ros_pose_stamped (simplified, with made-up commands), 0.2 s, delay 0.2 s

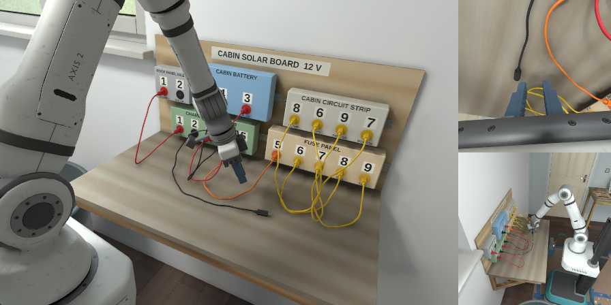R 535 -102 103, 25 -33 -91, 79 61 -1, 24. Camera -70 -435 547, 75 47 -48, 55 -83 6
pose: {position: {x: 0.5353, y: -0.1018, z: 0.1029}, orientation: {x: 0.429, y: 0.879, z: -0.094, w: 0.188}}
gripper: {position: 0.0236}

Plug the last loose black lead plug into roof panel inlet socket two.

pose: {position: {x: 0.5364, y: -0.1636, z: 0.0573}, orientation: {x: 0.522, y: 0.826, z: -0.115, w: 0.178}}
